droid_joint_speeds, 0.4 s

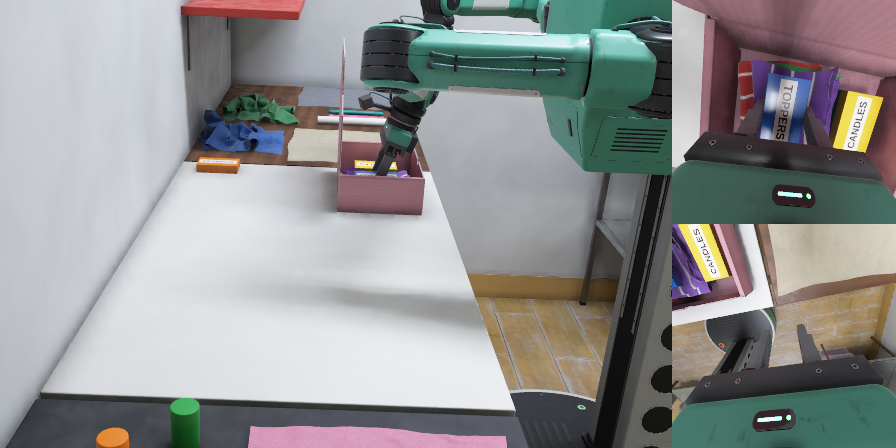R joints 83 100 -78 139 94 -92 39, 324 -433 192, 0 0 -100, -1 -100 0, 36. L joints 89 -11 -108 95 68 -79 112, 456 -189 53, 34 0 -94, 1 -100 0, 54. Torso joints 616. Base. Camera 551 1363 570, -1 -93 -38, -100 -1 4

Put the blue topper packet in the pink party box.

[0.00, 0.00, 0.00, 0.00, 0.00, 0.00, 0.00, 0.67, -0.03, 0.00, -0.03, -0.02, -0.03, 0.03, -0.02, 0.53, 0.000, 0.000, 0.000, 0.000]
